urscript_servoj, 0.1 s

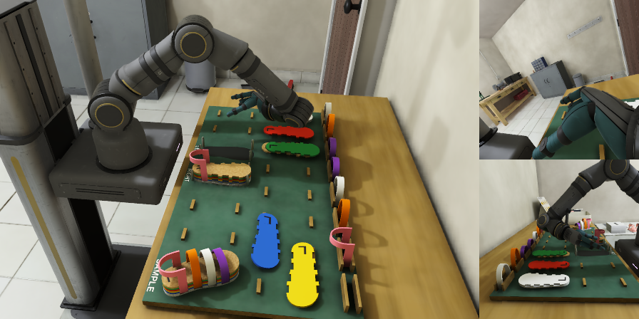R joints -11 45 -4 88 49 109 -69, 333 169 105, -94 0 -33, 0 100 0, 60, tips 13 -11 103, 13 88 104, 5 36 62. Torso joints 460. Base. Camera 448 -790 650, -8 79 -61, 99 10 1
servoj([-0.1885, 0.7827, -0.0696, 1.5392, 0.8544, 1.9005, -1.2096])
rq_move(64)
set_thumb([0.013, -0.011, 0.103])
set_index([0.013, 0.088, 0.104])
set_middle([0.005, 0.036, 0.062])
set_torso([0.460])
set_base([0.000, 0.000, 0.0000])

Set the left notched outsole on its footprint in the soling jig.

servoj([-0.1902, 0.7830, -0.0694, 1.5313, 0.8542, 1.8949, -1.2119])
rq_move(65)
set_thumb([0.013, -0.010, 0.103])
set_index([0.013, 0.088, 0.105])
